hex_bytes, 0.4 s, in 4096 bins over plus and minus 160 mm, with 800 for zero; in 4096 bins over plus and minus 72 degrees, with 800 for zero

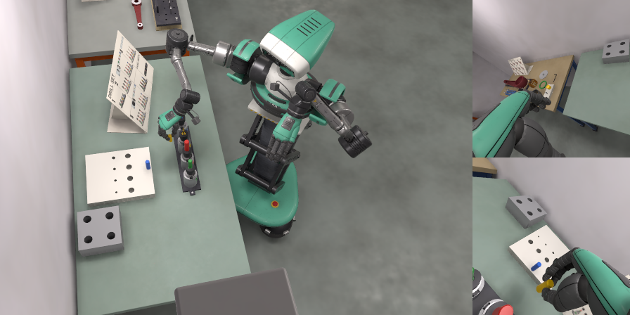R -161 1596 1075, 1 100 0, -89 1 -45, 8, tips 15 35 124, 25 57 126, 7 57 126, -10 42 59, -21 40 54. L 244 1296 856, 0 100 0, 52 0 86, 96, tips 15 12 123, 21 -106 124, 4 -106 125, -13 -107 122, -28 -104 102. Base. Camera 1834, 7 85 52, 100 -8 0

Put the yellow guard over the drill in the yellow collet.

8017FA7FD800800800FFF8008008008008008008008008008008008008008008007FC8047FF8008008000008008008008008008008008008008008008008008008005DEA5D755
